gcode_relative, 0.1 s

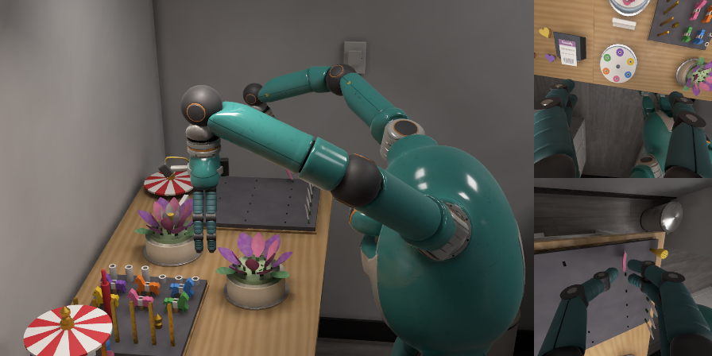R 358 -623 105, -36 3 -93, -93 9 36, 13, tips 0 -15 146, 12 14 147, -12 14 147. L 489 375 440, 0 1 -100, 0 -100 -1, 126, tips 0 75 145, 12 -74 147, -12 -74 147. Base. Camera 344 1600 1148, 2 -89 -45, -100 -2 -2

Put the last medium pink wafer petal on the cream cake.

T1 G91 G1 X-2.6 Y-0.9 Z-6.1 A0.2 B-0.4 C-0.5 S12.1
